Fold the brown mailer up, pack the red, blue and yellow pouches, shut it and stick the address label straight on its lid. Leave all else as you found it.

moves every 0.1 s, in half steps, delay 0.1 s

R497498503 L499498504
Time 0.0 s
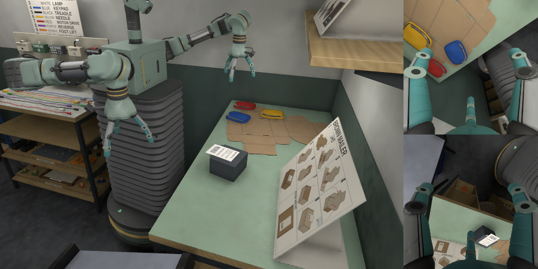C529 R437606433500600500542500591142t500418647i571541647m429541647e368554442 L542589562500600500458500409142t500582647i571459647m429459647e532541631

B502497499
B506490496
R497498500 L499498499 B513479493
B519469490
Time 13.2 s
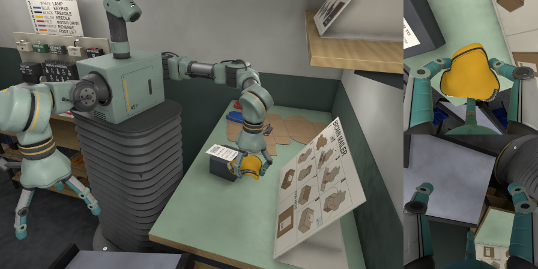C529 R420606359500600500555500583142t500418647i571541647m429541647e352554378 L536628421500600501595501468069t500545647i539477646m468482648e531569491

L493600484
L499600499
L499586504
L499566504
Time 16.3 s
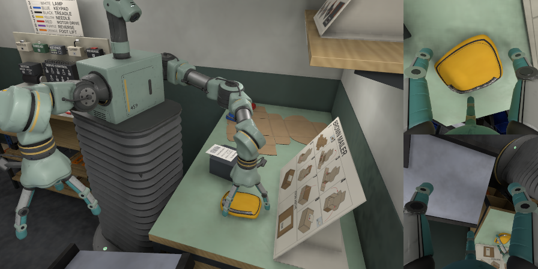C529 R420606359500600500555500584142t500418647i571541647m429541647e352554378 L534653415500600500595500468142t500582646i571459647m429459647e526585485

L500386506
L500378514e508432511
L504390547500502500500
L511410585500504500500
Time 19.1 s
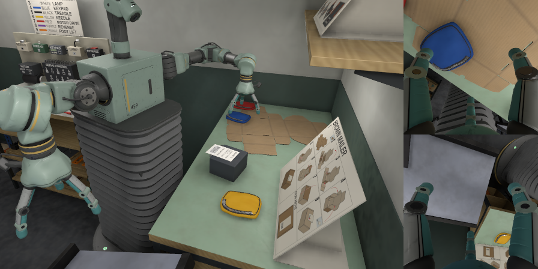C529 R420606359500600500555500584142t500418647i571541647m429541647e353554378 L553637572500600499584500446142t500582646i571459647m429459647e504577623

L481516586
L490506544
hold
hold
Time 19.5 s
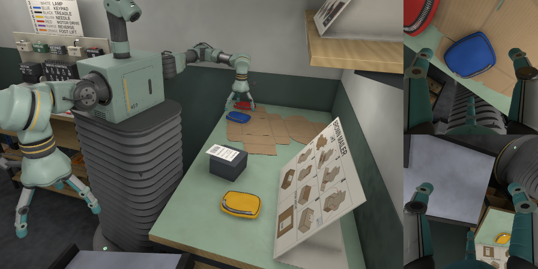C529 R420606359500600500555500583142t500418647i571541647m429541647e353554378 L551639583500600499584500445142t500582646i571459647m429459647e496578628

hold
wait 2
L497498500
L497500500
L497500500500502500500
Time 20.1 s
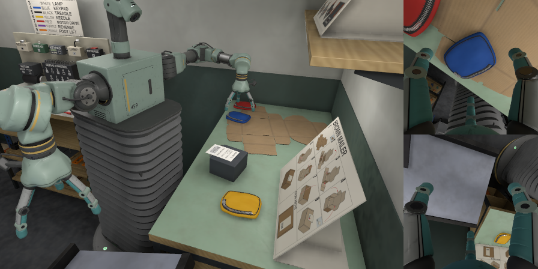C529 R420606359500600500555500584142t500418647i571541647m429541647e353554378 L551639583500600500584500445142t500582646i571459647m429459647e496578628

hold
hold
hold
L501522501
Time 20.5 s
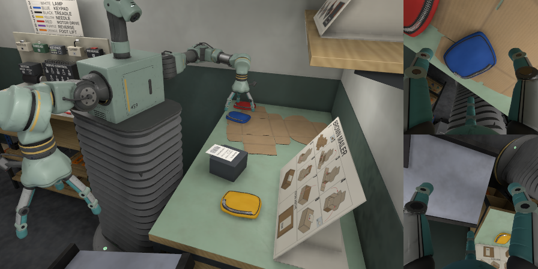C529 R420606359500600500555500584142t500418647i571541647m429541647e353554378 L551640583500600500583500445142t500582646i571459647m429459647e496578628

L503546503
L503560503e509510494
L501558504
L501550504
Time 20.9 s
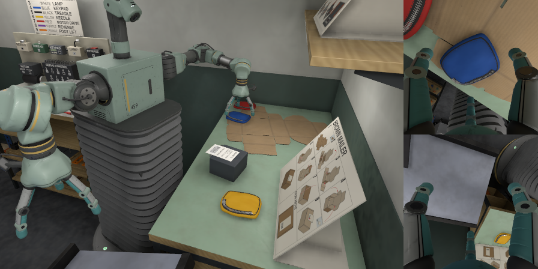C529 R420606359500600500555500584142t500418647i571541647m429541647e353555378 L552648583500600500583500445142t500582646i571459647m429459647e497579627

L500542503
L499528501
hold
hold
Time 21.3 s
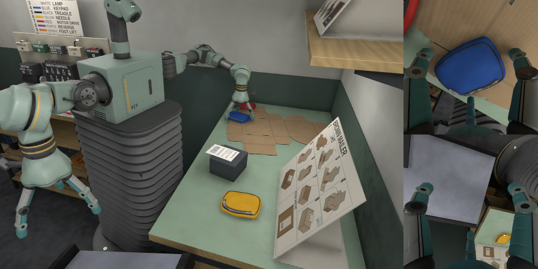C529 R420606359500600500555500584142t500418647i571541647m429541647e353554378 L552654584500600500583500445142t500582646i571459647m429459647e498579627

hold
Lt500496500i498501499m501501499
Lt500488503i491505502m509505502
Lt500486504i486508504m513508504
Lt500486503i485509503m515508503
Lt500490501i487507502m512507502
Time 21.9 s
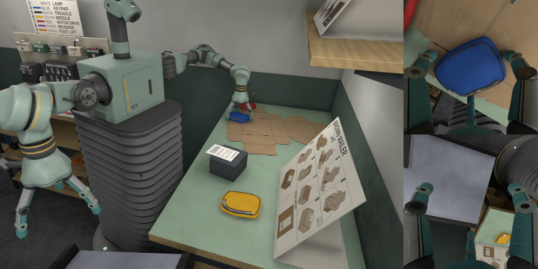C529 R420606359500600500555500584142t500418647i571541647m429541647e353554378 L552654584500600500583500445130t500572649i563463648m436463648e498579627

Lt500492500i488507501m510506500
Lt500492500i485509501m512507501
Lt500491499i484509500m514508500
Lt500491499i484510500m515508500
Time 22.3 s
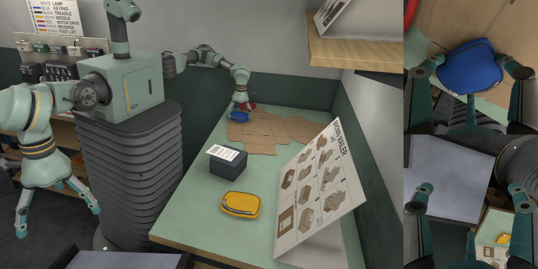C529 R420606359500600500555500584142t500418647i571541647m429541647e353554378 L552654584500600500583500445104t500561650i552470650m448470650e498579627

Lt500490498i486508499m513507499
Lt500491498i491505498m510505498
hold
Li505497496m496498496
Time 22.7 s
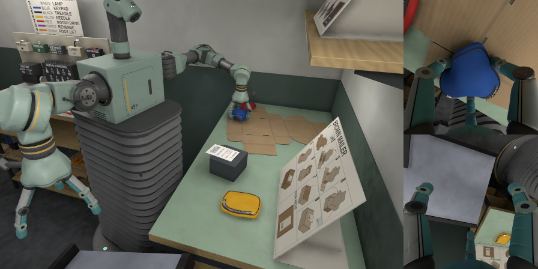C529 R420606359500600500555500584142t500418647i571541647m429541647e353554378 L552654584500600500583500445074t500549648i537479649m462478649e498579627

Li508495496m492496496
Lt500499499i507495496m495498497
Li501499499m499500500
Li497502501m503501501
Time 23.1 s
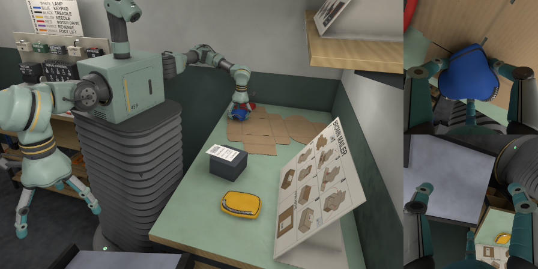C529 R420606359500600500555500583142t500418647i571541647m429541647e353554378 L552654584500600500583500445079t500545647i543475645m458476645e498579627

L497494500
L497474500i497502502m502501501
L499450499
L500432480
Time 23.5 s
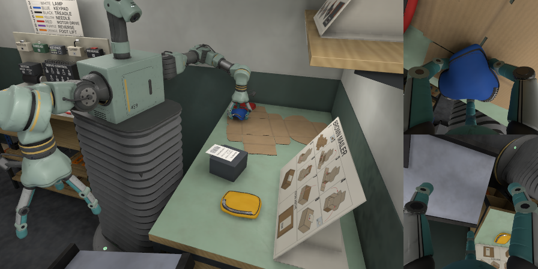C529 R420606359500600500555500584142t500418647i571541647m429541647e353554378 L552652584500600500583500445075t500545646i540477646m460477646e498579627

L503428455
L506438412500498500500
L510448377500496500500
L511456354500494500500
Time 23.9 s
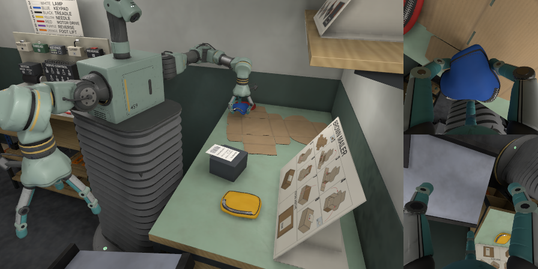C529 R420606359500600500555500584142t500418647i571541647m429541647e353554378 L552642577500600500584499445075t500545646i539477647m460477647e501578625

L511460346501494501500
Re501500499 L509460344500494500500e611472404
L508462346500494500500e605466396
L502462346
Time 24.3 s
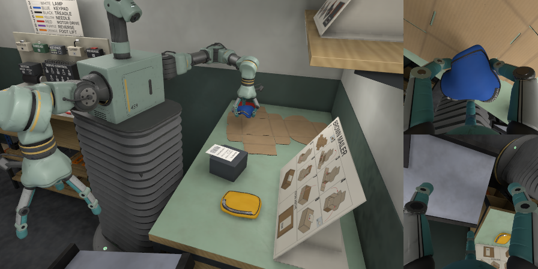C529 R420606359500600500555500583142t500418647i571541647m429541647e353554378 L555636551500600500585500448075t500545646i539477647m460477647e520575612

L496466346499494501500
L487470342499494501500
L478472339499494501500
L467476336499494499500
